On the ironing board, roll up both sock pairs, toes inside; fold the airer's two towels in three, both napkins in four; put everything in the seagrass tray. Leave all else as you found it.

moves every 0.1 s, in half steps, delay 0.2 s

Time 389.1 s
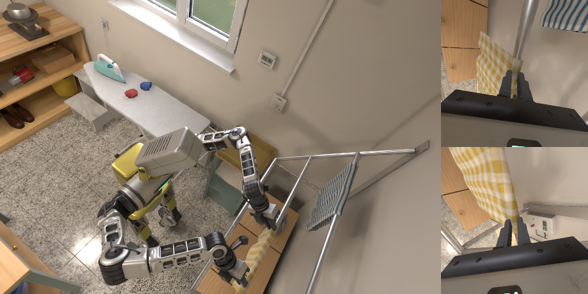C554 R563731269555574462561433458013e463702276 L596731317555574462561433458012e562707408

R500500500500500500497 L500500500500500500497
L500500500
R500500500500500500497 L500500500500500500497
hold
hold
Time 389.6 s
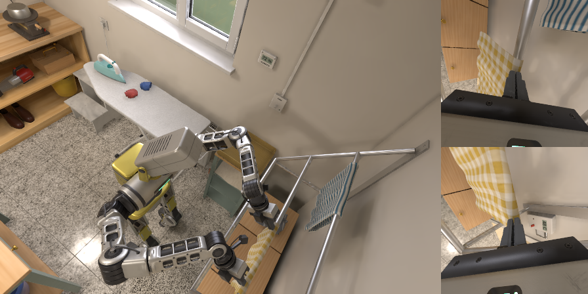C554 R563730269555574462561433458000e463702277 L596730318555574462561433458000e562706408

hold
hold
R500500500500500500540 L500500500500500500540
R500500500500500500540 L500500500500500500540
R502502499500500500531 L502502499500500500524
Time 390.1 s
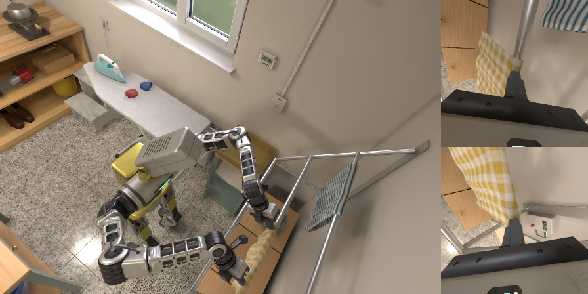C554 R563730269555574462561433458000e463702277 L596731318555574462561433458002e562706408

R503506498 L503504498
R508510494 L507510495
R511514492 L511516492
R515520490 L516522489
R518526487 L520526486
